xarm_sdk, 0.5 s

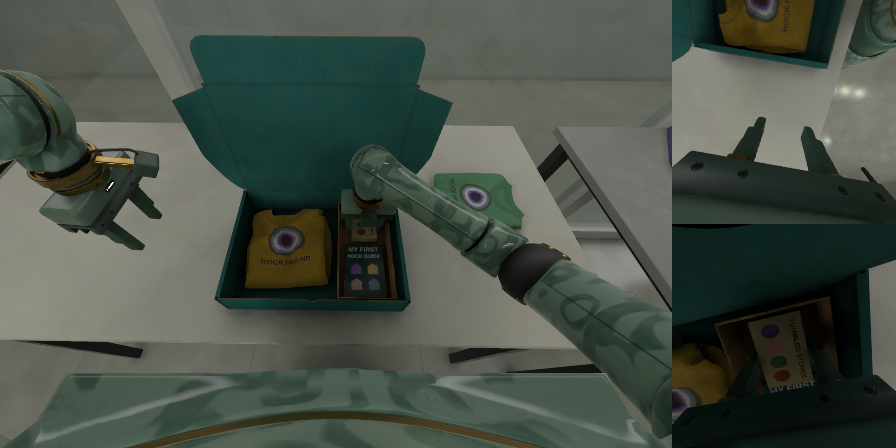R 472 -67 35, 11 0 -99, -2 -100 0, 59. L 359 319 203, 0 0 -100, -100 10 0, 50. Base. Head 0 57. Camera 134 0 565, 54 0 -84, 0 -100 0
right.set_servo_cartesian([471.8, -67.4, 34.8, 179.9, -6.1, -1.1])
right.set_gripper_position(458)
left.set_servo_cartesian([358.7, 319.3, 203.2, 179.8, 0.1, -95.5])
left.set_gripper_position(390)
base.move(0.0, 0.0, 0.0)
head.move(0.0, 57.3)

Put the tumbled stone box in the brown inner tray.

right.set_servo_cartesian([472.2, -67.2, 25.3, 179.9, -6.1, -1.2])
right.set_gripper_position(441)
left.set_servo_cartesian([358.5, 319.2, 203.3, 179.9, 0.1, -95.5])
head.move(0.0, 57.2)
